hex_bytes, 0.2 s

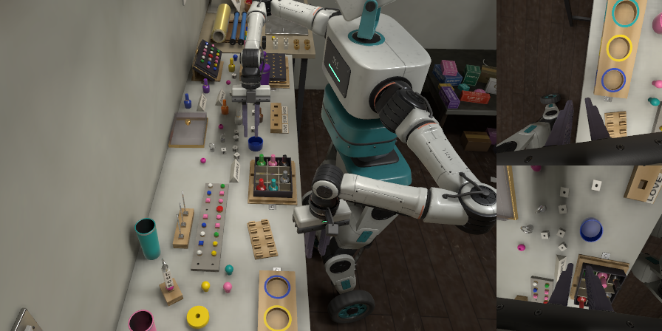R 9 915 1140, 0 95 -32, 100 0 0, 25. L 174 906 637, 0 100 0, -98 0 -22, 25. Base. Camera 1029, 0 69 73, 100 0 0

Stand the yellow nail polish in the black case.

A3F79F73487986D954CDA800800800800800800CDE800800800
